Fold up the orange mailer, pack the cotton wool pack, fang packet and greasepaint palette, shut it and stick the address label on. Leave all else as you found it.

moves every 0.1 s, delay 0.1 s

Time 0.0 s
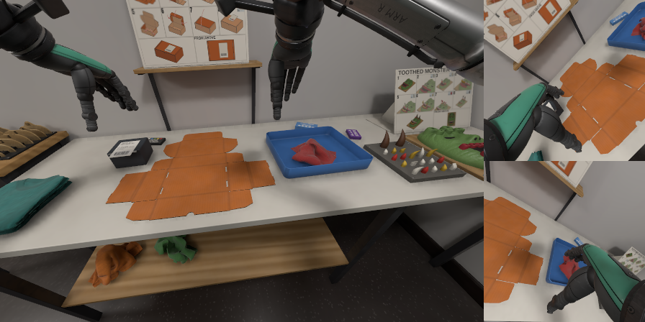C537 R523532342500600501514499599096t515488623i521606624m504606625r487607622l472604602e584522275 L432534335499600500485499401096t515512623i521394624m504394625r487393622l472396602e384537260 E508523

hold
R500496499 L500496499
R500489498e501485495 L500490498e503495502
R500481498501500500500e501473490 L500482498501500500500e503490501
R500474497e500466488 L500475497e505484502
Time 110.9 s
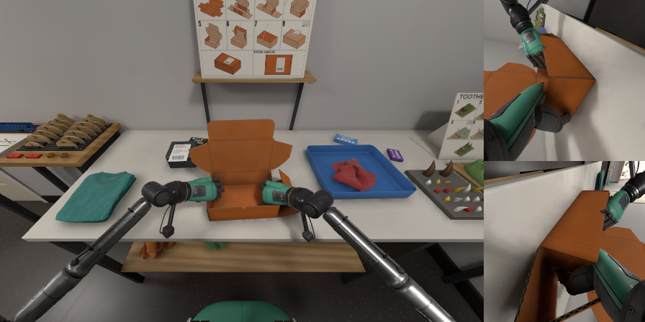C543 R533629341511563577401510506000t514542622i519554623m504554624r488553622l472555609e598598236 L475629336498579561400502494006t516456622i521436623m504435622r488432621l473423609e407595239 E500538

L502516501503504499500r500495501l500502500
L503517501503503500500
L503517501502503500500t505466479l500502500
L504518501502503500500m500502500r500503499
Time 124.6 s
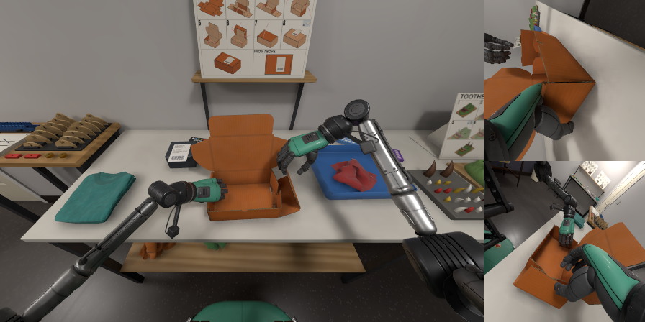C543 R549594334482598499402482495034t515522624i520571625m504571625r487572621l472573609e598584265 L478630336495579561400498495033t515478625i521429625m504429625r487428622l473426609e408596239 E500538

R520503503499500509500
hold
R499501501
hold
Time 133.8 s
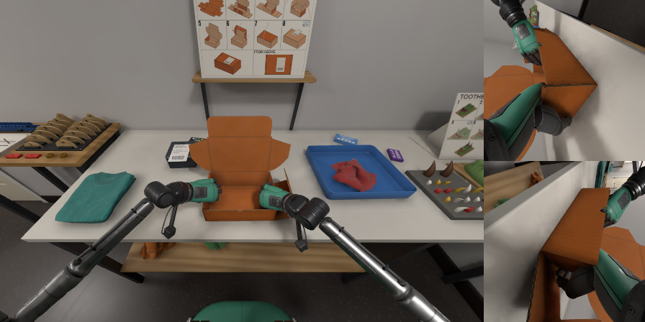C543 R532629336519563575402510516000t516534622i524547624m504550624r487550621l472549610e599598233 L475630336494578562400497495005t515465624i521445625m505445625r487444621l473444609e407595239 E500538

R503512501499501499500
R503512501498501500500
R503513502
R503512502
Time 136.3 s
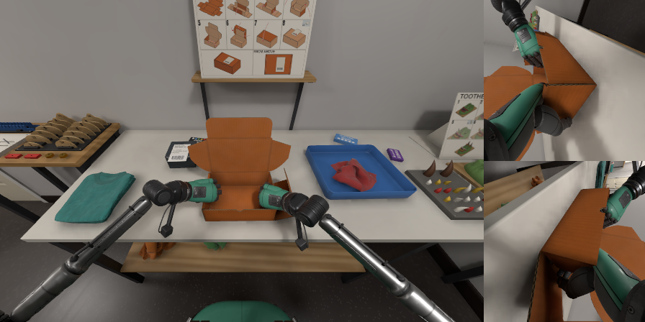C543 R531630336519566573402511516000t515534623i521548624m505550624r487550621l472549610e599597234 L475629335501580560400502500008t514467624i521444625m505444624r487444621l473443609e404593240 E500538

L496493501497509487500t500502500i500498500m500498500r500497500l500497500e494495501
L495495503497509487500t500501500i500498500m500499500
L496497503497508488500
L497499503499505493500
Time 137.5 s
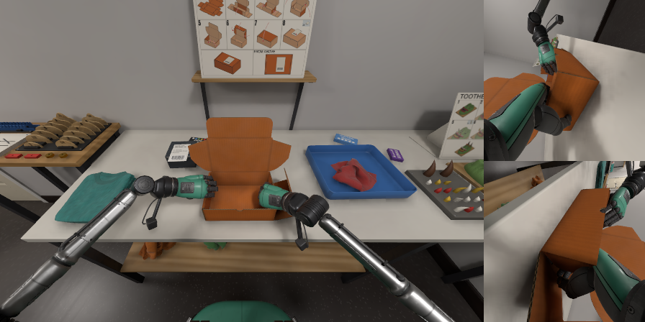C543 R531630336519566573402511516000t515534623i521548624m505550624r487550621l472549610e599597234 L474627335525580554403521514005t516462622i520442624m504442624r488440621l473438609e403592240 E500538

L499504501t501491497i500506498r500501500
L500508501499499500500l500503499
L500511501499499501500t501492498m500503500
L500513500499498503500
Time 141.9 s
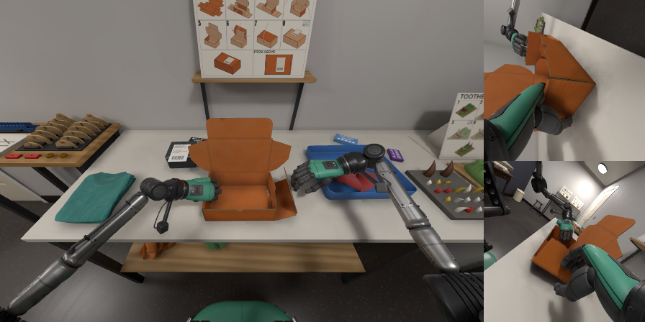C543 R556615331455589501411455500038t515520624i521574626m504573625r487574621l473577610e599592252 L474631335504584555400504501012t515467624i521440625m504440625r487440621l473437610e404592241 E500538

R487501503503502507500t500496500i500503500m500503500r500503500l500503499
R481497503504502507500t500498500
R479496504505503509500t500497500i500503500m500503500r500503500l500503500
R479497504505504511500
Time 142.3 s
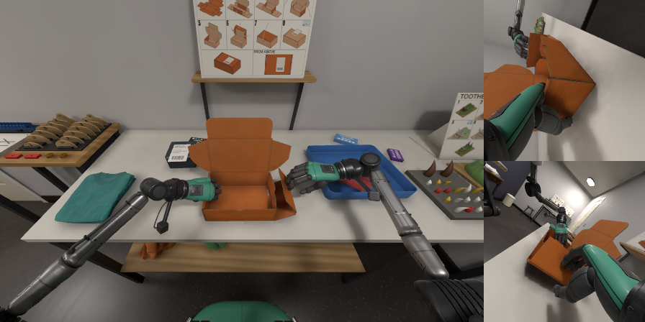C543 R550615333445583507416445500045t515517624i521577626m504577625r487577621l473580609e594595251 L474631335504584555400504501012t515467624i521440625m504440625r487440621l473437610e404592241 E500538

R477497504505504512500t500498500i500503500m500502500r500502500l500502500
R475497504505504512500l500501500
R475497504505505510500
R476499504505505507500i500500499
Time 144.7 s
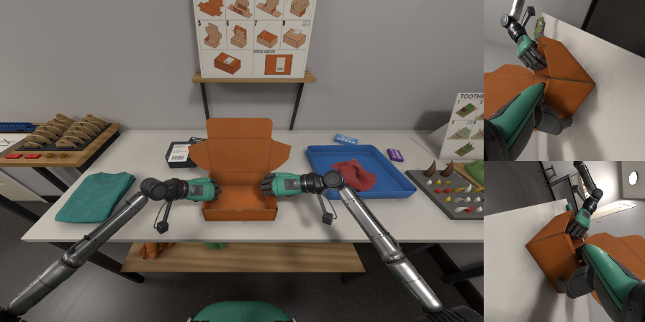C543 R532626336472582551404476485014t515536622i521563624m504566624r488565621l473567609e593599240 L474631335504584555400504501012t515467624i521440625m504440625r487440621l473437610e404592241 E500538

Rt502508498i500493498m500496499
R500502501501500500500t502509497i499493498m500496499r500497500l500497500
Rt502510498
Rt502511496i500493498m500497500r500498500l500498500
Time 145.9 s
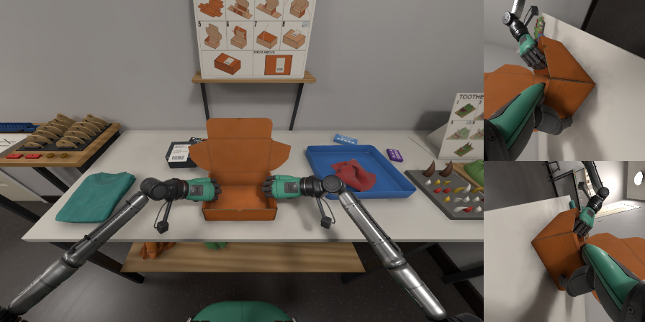C543 R532627337479581555402483488003t513541621i521559624m504559624r488560621l472562609e594600239 L474631335503584555400504501012t515467624i521440625m504440625r487440621l473437610e404592242 E500538

R498517502498504493500t505519492i499488496r500497499
R498518502498504493500t505517493i499489496m501495498
R498518502498504494500t505516494i499490496m501496499
R498518502498504494500t505514495i499491497
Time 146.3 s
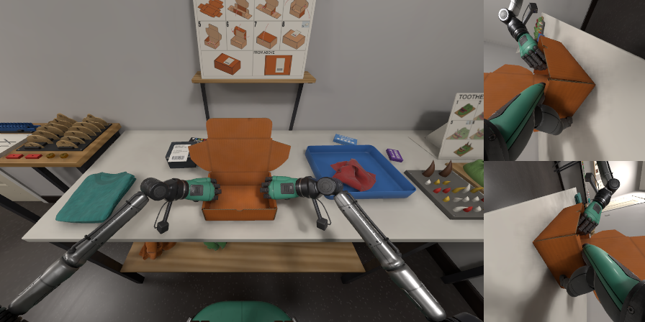C543 R532629337489582556401491493004t512541621i521559624m504560624r487560621l472562609e593600240 L474631335503584555400503501012t515467624i521440625m504440625r487440621l473437610e404592242 E500538

R498518502499504494500t505513495m500496499
R498516502499503495500t505513495i500492497m500497499r500498499l500499500
Rt505513496i500494498
Rt505512496m500498499
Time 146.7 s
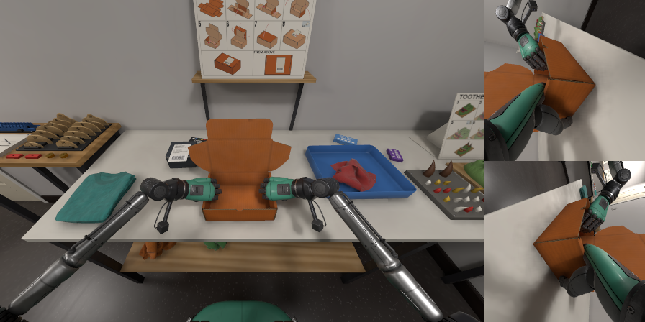C543 R532630337496583555400497498004t511539621i520558624m504559624r487559621l473560609e593600240 L474631335503584555400504501012t515467624i521440625m504440625r487440621l473437610e404592242 E500538

R500513502t505511496l500499500
Ri500495499m500499500
hold
Rt505513496i500494498m500498500l500499500
R500513502501501498500m500498499
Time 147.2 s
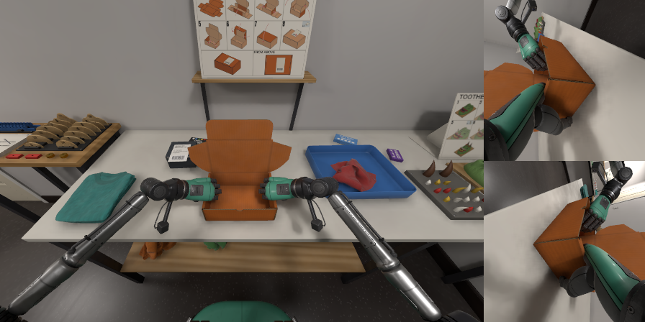C543 R532630337496583555400497498005t511539622i520558624m504559624r487559621l472560609e592600240 L474631335503583555400503501012t515467624i521440625m504440625r487440621l473437610e404592242 E500538

R499513502501502497500t505512496i500495498
R499514502500502497500t505510497r500499500
R499514502500502497500i500496499m500499500
R499513501
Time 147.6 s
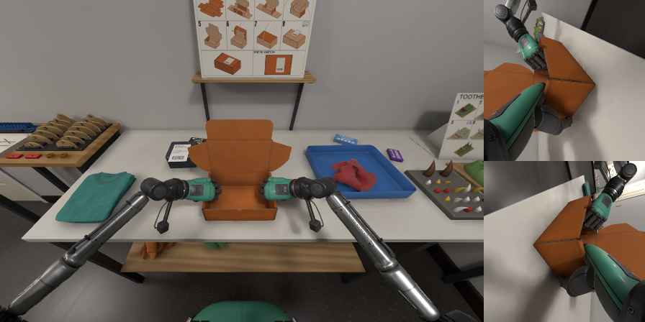C543 R532630337500583555400500500005t512538622i521558624m504559624r487559621l472559609e592600240 L474631335503583555400503501012t515467624i521440625m504440625r487440621l473437610e404592242 E500538

hold
Rt504510497
hold
R500511501t503507498i500498499 L500504501t500503500i500497500m500497500r500497500l500497500
R500504501499499500500t501503499i500499500m500499500e497502499 L500501501500500501500t500509500i500492500m500491500r500491500l500492500
R500497501498498501500t500499500i500501500m500501500r500501500l500501500 L500496500499500502500t500514500i500487500m500486500r500489500l500487500
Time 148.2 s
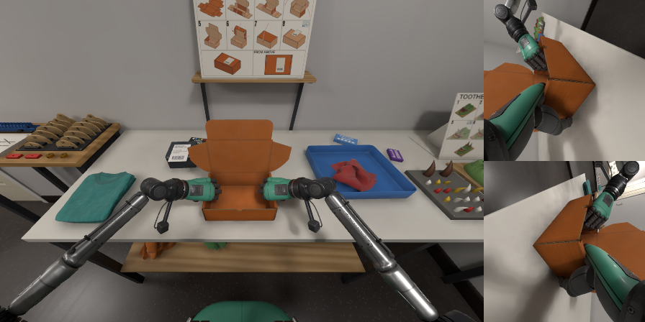C543 R532630337500584554400500500006t512537622i521558624m504559624r487559621l472559609e591601240 L474630335503584555400503501018t515470624i521437625m504437625r487436621l473434610e404592242 E500538

R499492502497498502500t500499500i500501500m500502500r500502500l500502500 L501492501497500501500t500512500i500488500m500488500r500488500l500489500
R499488502495499502500t500499500i500502500m500503500r500503500l500503500 L502488501495500500500l500493500
R499487501494500501500t500498500i500502500m500503500r500503500l500503500 L502488501493501499500
R499487501493500501500t501493500i500506500m500506500r500507500l500507500 L503488501492501499500
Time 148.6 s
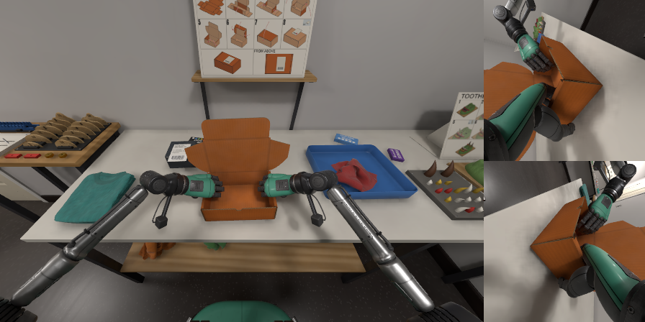C543 R531626337498588548400498499011t512535623i521560624m504562624r487561621l473562609e591600243 L475626335503587548400503501041t515481624i521425625m504425625r487425621l473423610e404591245 E500538

R498486501490500500500t502487501i500513501m500512501r500512500l499514500 L503486501490500500500
R497485502486500498500t502486501i500513501m500512501r500512501l499514500 L503484501487499501500
R497483501485501498500t502490501l500510500 L503483502485499502500
R497484501486501498500r500504500 L503485502485499502500
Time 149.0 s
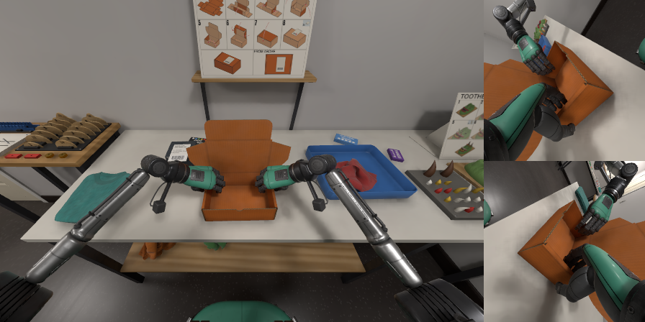C543 R530620336499595532400499499038t514521624i521574625m504574625r487574622l472577609e589597253 L476620334501595532400501500042t515481624i521425625m504425625r487424621l473423610e407589254 E500538

R498490500491501498500i500502500 L503490500491499501500
R499496500496500499500t500499500 L501496499
R500499499 L500499499
hold
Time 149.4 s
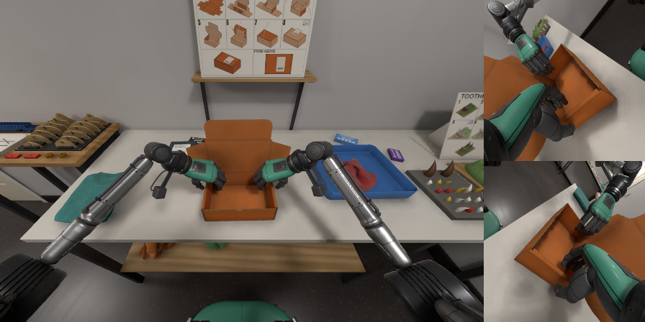C543 R529617336500597523400501500041t515519624i521575625m504575625r487576621l472578609e588595257 L476617334500597524400500499042t515481624i521425625m504425625r487424621l473423610e408588258 E500538

R501498499 L500497500
R501483497 L499481496
R503467494500502500500t500496500i500503500m500503500r500503500l500503500 L495463491499500500500
R509460493499509502500t500491500i500509500m500509500r500509500l500508500 L484454484496498500500
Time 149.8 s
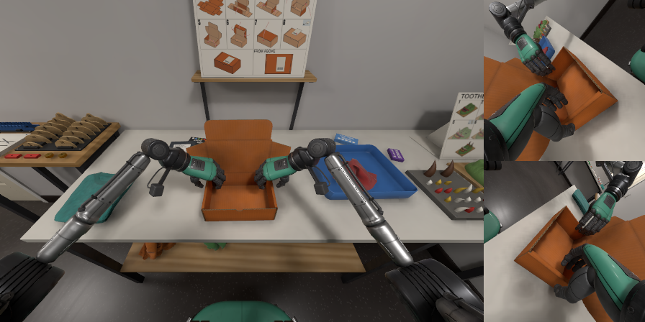C543 R530610335501597524400500501043t515518624i521576625m504576625r487576621l472579609e589594258 L475609332500597524400500499042t515481624i521425625m504425625r487424621l473423610e407586258 E500538

R516462494498516503500t500486500i500514500m500514500r500514500l501510500e506499497 L472454478493496499500
R522469496497524504500t501483500i500516500m500517500r500516500l501511498 L462457475492495499500
R525475497496529504500l501508498 L456462473490494499500
R528477498496531505500r500506500l499507497 L455465473490494499500
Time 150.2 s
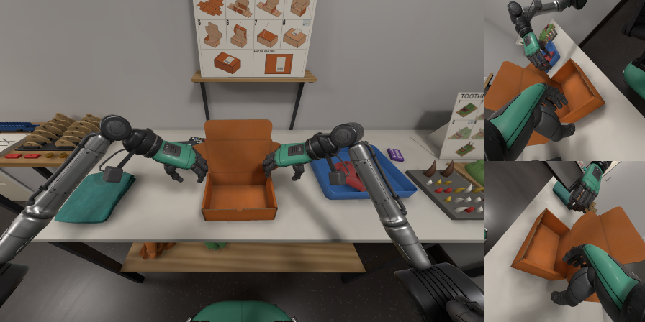C543 R539596333502598519406495533078t515501624i521593625m504594625r487594621l474590609e592594255 L461591322500599514400501492042t515481624i521425625m504425625r487424621l473423610e396578254 E500538

R530478498497531505500 L456467474490494500500
R530478498497531505500 L462471477491495500500
R530478499496531505500e502501496 L470477482492496500500
R530478499496531504500 L482487490
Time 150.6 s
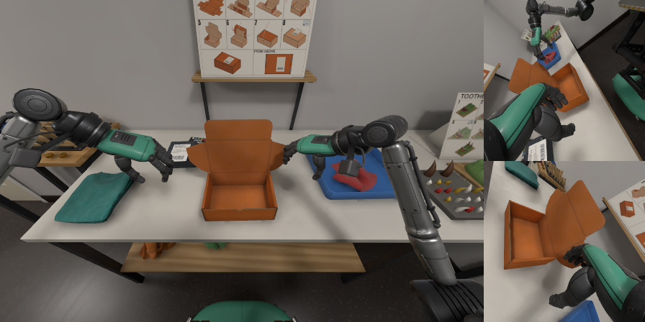C543 R552586332501599513432491572081t515499624i521595625m504595625r487596621l473593608e595594251 L445579312500600502401500485042t515481624i521425625m504425625r487424621l473423610e388570246 E500538

R530478499496531504500 L493496497498499500500
R529479498496530504500
R526481498496527504500
R516488499498517502500
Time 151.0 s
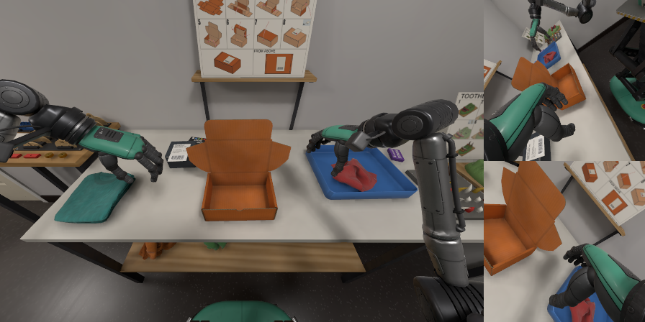C543 R564578330499600508470492595081t515499624i521595625m504595625r487596621l473593608e596593252 L443577311500600500401500484042t515481624i521425625m504425625r487424621l473423610e387570245 E500538

hold
R500500500
hold
R500500500
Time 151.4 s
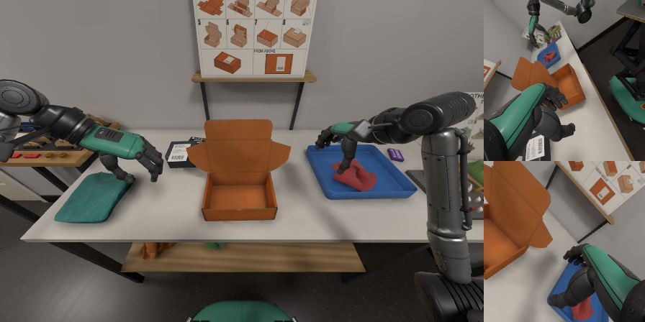C543 R566576330499600507475493597081t515499624i521595625m504595625r487596621l473593608e596593253 L443578311500600500401500484042t515481624i521425625m504425625r487424621l473423610e387569245 E500538

B500496503
B499488509
B499479515
R504501499500500501500 B499472521
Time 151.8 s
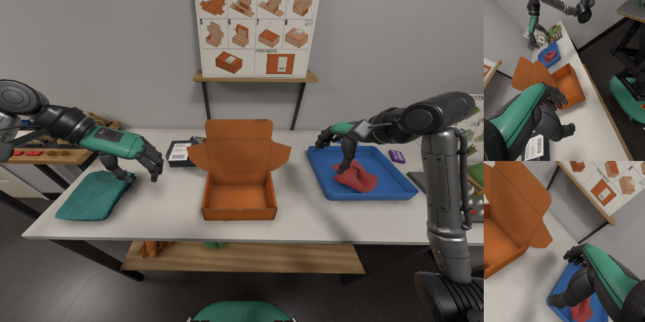C543 R566576330499600507475493596081t515499624i521595625m504595625r487596621l473593608e598593253 L443578311501600500401501484042t515481624i521425625m504425625r487424621l473423610e388569245 E500538

B499464527
B498458532
B498452536
B498447539
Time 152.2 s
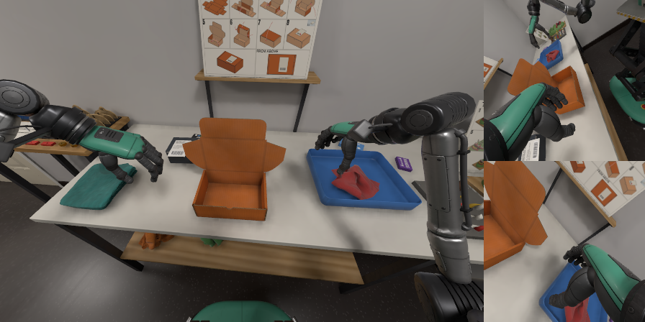C543 R566576330499600507475493597081t515499624i521595625m504595625r487596621l473593608e597593253 L443578311500600500401500484042t515481624i521425625m504425625r487424621l473423610e387570246 E500538

B499444542
B499442544
B499440544
R500500501 B498441544
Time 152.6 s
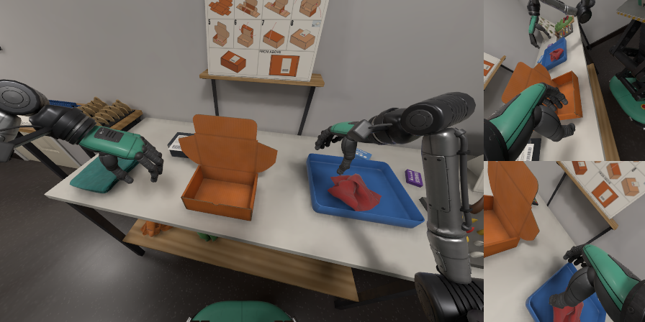C543 R566577330499600507475493597081t515499624i521595625m504595625r487596621l473593608e596593253 L443578311500600500401500484042t515481624i521425625m504425625r487424621l473423610e387570246 E500538

B499443543
B499446541
B498450537
B498455533
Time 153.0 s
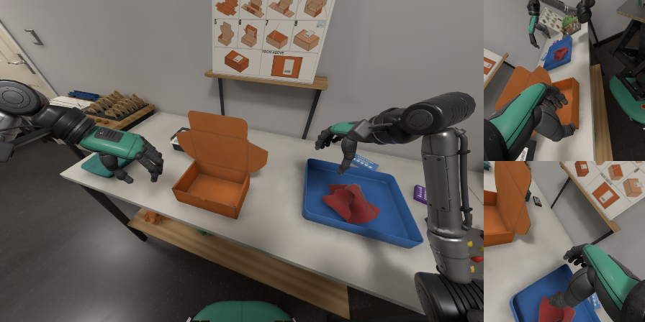C543 R566577330498600507475493597081t515499624i521595625m504595625r487596621l473593608e596593253 L443577311500600500401500484042t515481624i521425625m504425625r487424621l473423610e386570245 E500538

B499461529
B499469524
B499477517
B499485511
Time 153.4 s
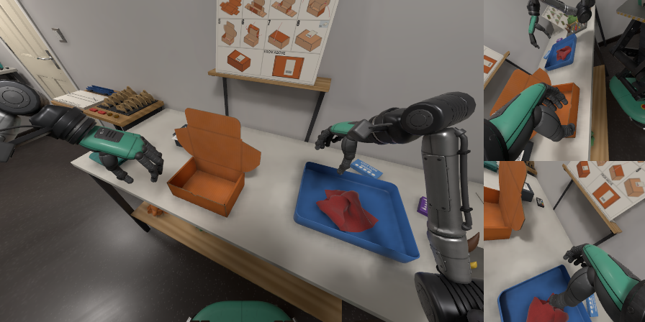C543 R565577330498600507475493597081t515499624i521595625m504595625r487596621l473593608e596593253 L443577311500600500401500484042t515481624i521425625m504425625r487424621l473423610e386570246 E500538

B499493505
hold
hold
hold
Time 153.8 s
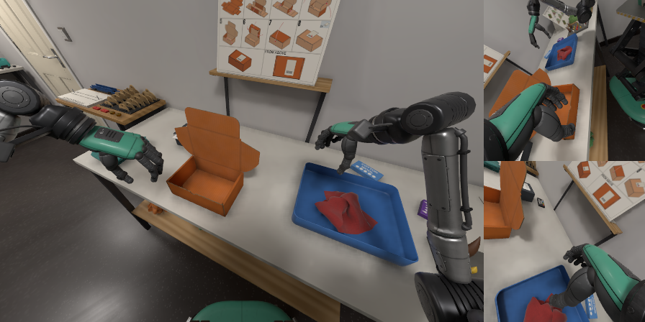C543 R566576330498600507475493597081t515499624i521595625m504595625r487596621l473593608e597593253 L443578311500600500401500484042t515481624i521425625m504425625r487424621l473423610e387570246 E500538

hold
hold
hold
hold
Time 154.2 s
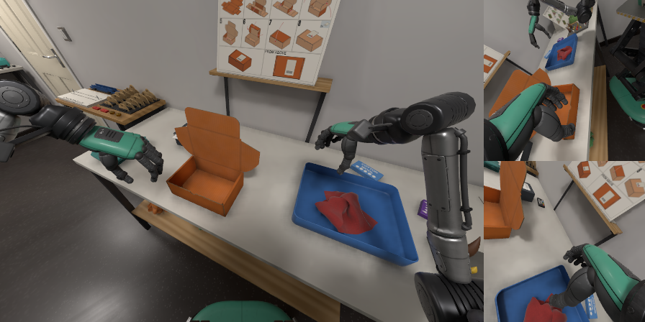C543 R566577330498600507475493597081t515499624i521595625m504595625r487596621l473593608e596593253 L443578311500600500401500484042t515481624i521425625m504425625r487424621l473423610e387570246 E500538

hold
R500505500e505502499 L500505500e499504500
R500515500e512508498 L500514501e498511500
R500523500499500500500e515514498 L500522501499500500500e497518501
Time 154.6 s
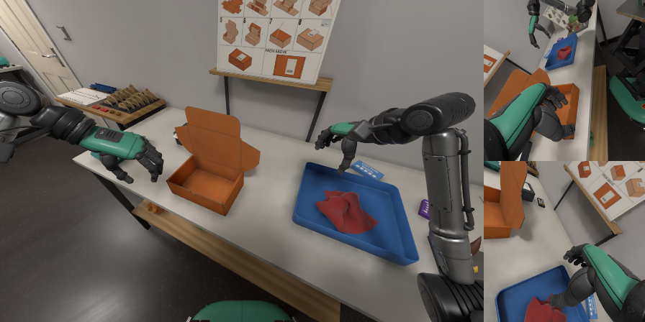C544 R566577330499600507475493597081t515499624i521595625m504595625r487596621l473593608e599592251 L443578311500600500401500484042t515481624i521425625m504425625r487424621l473423610e386569245 E500538

R500526501e514516498 L500525501e497521500
R500524501e514516497 L500525500e497521499
R500520500e514514499 L500521499e497520500
R501512499e514511504 L500512499501500500500e496517503
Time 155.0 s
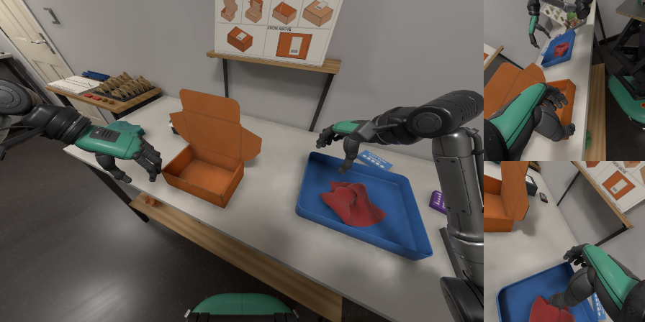C546 R566577325499600506475493597081t515499624i521595625m504595625r487596621l473593608e605587246 L443578306500600499401500484042t515481624i521425625m504425625r487424621l473423610e385567240 E500538

R500502499e512503504 L500503499e497509503
R500498499e507498501
Re502497498 L500498499
hold
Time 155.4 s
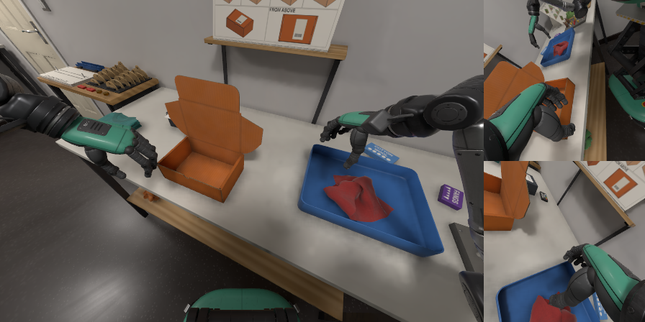C547 R566574323499600507475493597081t515499624i521595625m504595625r487596621l473593608e608584245 L443575304500600500401500484042t515481624i521425625m504425625r487424621l473423610e384566239 E500538

hold
E497499
E480496
E455491
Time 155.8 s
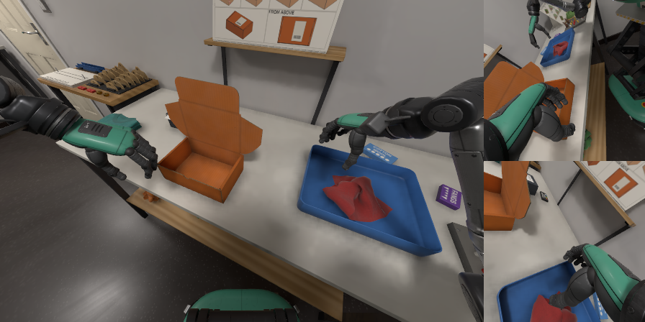C547 R564574325498600507473493596081t515499624i521595625m504595625r487596621l473593608e608584247 L441575303500600500402500482042t515481624i521425625m504425625r487424621l473423610e384566237 E499538

E435487
E435486
E456490
hold
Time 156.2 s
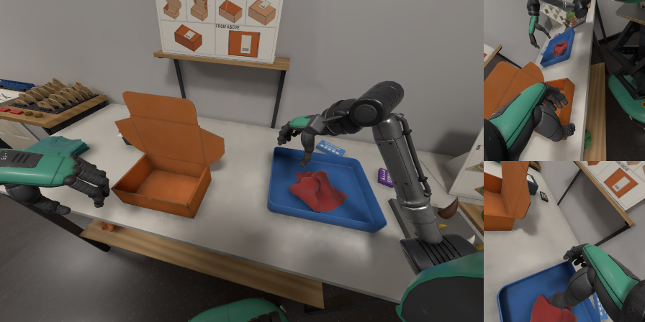C543 R537575336497600506450493586081t515499624i521595625m504595625r487596621l473593608e599585272 L424576285500600500409500458042t515481624i521425625m504425625r487424621l473423610e385567206 E484535

hold
hold
hold
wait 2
R513504514500511500500
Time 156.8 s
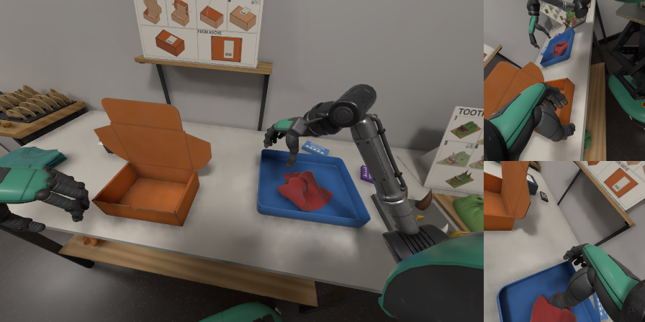C543 R534575337497600506448493585081t515499624i521595625m504595625r487596621l473593608e598586274 L422577282500600500410500456042t515481624i521425625m504425625r487424621l473423610e386567203 E483535

R527509528499522500500
R536512537499529500500
R539512541499532500500
R540512543499534500500
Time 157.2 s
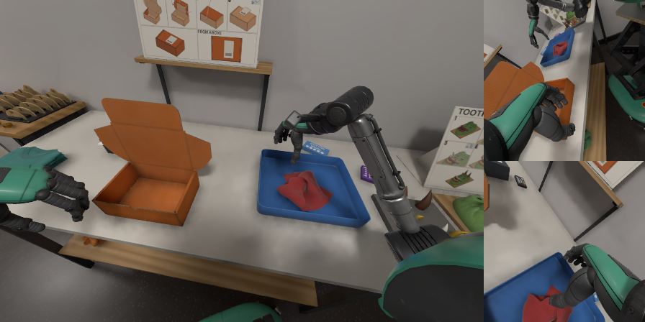C543 R546579349498600505478495597081t515499624i521595625m504595625r487596621l473593608e598585275 L422577282500600500410500456042t515481624i521425625m504425625r487424621l473423610e386567203 E483535

R541513543499534500500
R541513543499534500500
R541513543498534500500
R541513543499534499500
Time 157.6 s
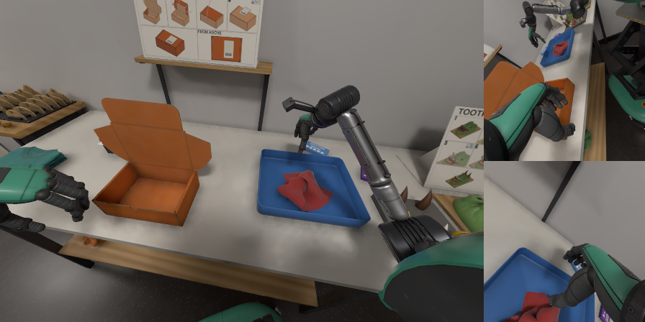C543 R563585367499600502527498596081t515499624i521595625m504595625r487596621l473593608e594582282 L423577282500600500410500456042t515481624i521425625m504425625r487424621l473423610e386567203 E483535

R541515542499532499500
R541520540500524499500
R540524538500514499500
R537527533501506499500
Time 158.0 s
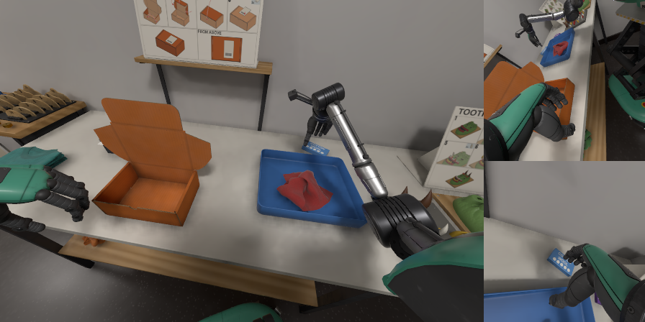C543 R581593384500600500562501578082t515499624i521595625m504595625r487596621l473593608e588577290 L423577282500600500410500456042t515481624i521425625m504425625r487424621l473423610e386567203 E483535

R532527528
R525522521
R518516515
R510509508
